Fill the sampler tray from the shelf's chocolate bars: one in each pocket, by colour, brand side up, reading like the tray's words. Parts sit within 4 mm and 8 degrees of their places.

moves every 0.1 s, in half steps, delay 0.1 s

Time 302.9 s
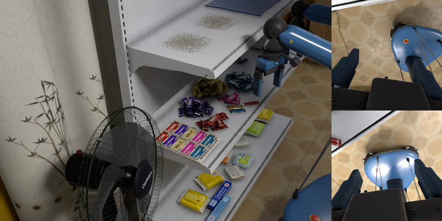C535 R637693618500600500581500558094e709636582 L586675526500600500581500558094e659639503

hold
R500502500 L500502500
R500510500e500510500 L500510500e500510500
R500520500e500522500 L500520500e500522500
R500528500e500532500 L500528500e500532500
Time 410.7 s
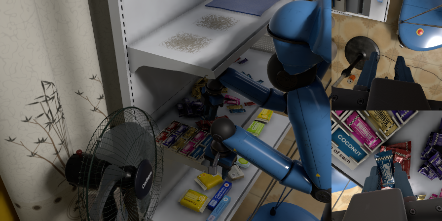C535 R536721549490599511453486587027e614695532 L538724471501598520583510445033e605690424

R460498404493468496500
R460500404495466495500
R462508407495466493500
R470536425493466493500
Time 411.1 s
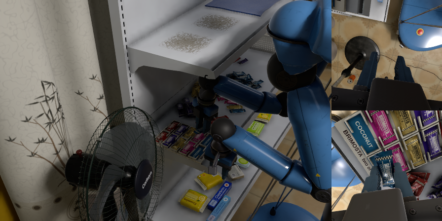C535 R527722527492600504432491573027e606693528 L538724471501598520583510445033e605690424

R478560445495468493500
R489550471497480493500
R498526491499494494500
R502510502
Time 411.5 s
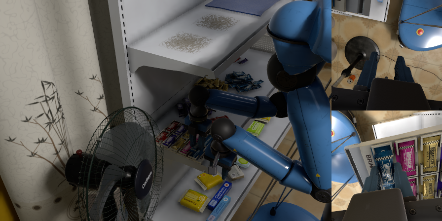C535 R522731515498600500418498557027e601691524 L538724471501598520583510445033e605690424

R502502502
hold
hold
R500504500
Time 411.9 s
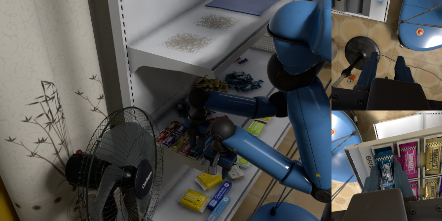C535 R522732515499600500418499557027e600690524 L538724471501598520583510445033e605690424

R500510500500500498500
R500514500
R500514498
R502512498
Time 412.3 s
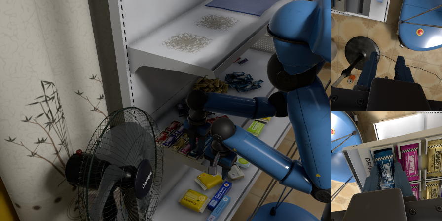C535 R522735515500600500418500557027e600690524 L538724471501598520583510445033e605690424

R502510500
R500508500498500500500
R500506500498500500510
R500504500500500500506
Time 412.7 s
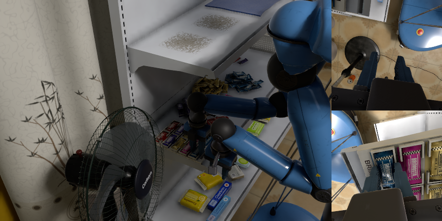C535 R522737515500600500418500557027e601691524 L538724471501598520583510445033e605690424

hold
hold
hold
hold
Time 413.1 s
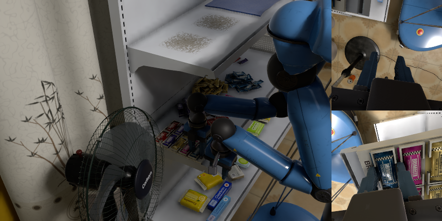C535 R522737515500600500418500557033e601691524 L538724471501598520583510445033e605690424

hold
hold
R500486502500500502500
R501470504499500504504
R507446516498500508500
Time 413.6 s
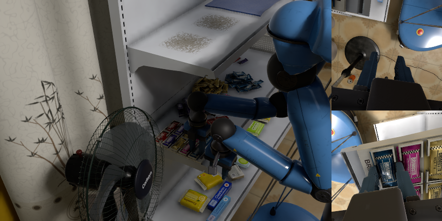C535 R522735515499600500418500557033e601691525 L538724471501598520583510445033e605690424

R516428530498502510500
R532440553500504508500
R544466574500504508500
R550486586501504506500
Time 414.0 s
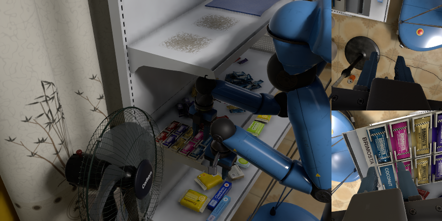C535 R527723524492600499419494558037e605692527 L538724471501598521583510445033e605690424

R554496588503504507500
R554500588
R554500588504502503500
R553500590504504501500
